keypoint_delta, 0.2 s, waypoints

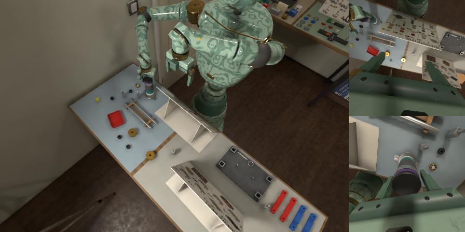R -154 1006 826, 1 100 1, -97 1 22, 69. L 35 647 565, 0 100 0, 75 0 -66, 110. Base. Camera 1941, 2 87 49, 100 -2 0

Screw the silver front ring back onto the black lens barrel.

R500500500500500503499500496 L500500500 B500500500
